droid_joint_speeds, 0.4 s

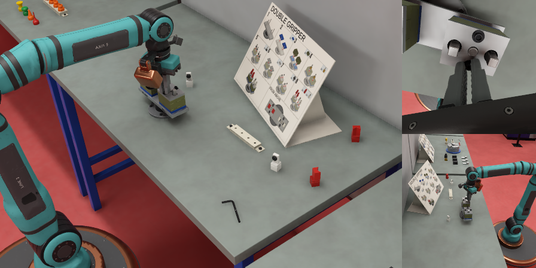R joints -3 -12 109 0 82 154, 538 23 123, 0 0 -100, 49 -87 0, 8. Base. Camera -164 -1333 1119, 41 67 -62, 82 -57 -8

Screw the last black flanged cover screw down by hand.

[0.00, 0.00, 0.00, 0.00, 0.00, 0.22, 1.00, 0.000, 0.000, 0.000]
